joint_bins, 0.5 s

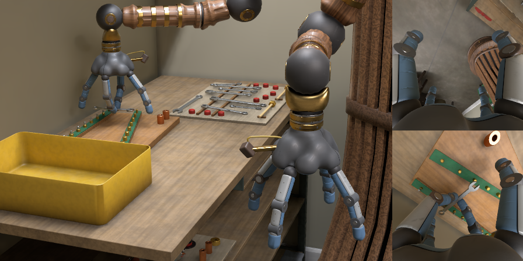R joints -85 -35 100 85 34 -91 -62, 492 -648 80, 0 0 -100, 70 71 0, 4, tips 0 -12 179, 115 0 177, 0 12 179, -116 0 177. L joints -70 37 113 113 -33 -96 64, 477 328 105, 0 0 -100, 44 -90 0, 195, tips 0 110 179, 110 0 179, 0 -110 179, -110 0 179. Torso joints 591. Base. Camera 1157 1235 653, -43 -85 -32, -89 46 -2

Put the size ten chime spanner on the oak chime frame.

129 131 124 121 125 136 127 0 128 128 128 128 128 128 128 128 128 128 128 128 128 128 128 128 128 128 128 255 128 128 128 128 128 128 128 128 128 128 128 128 128 128 128 128
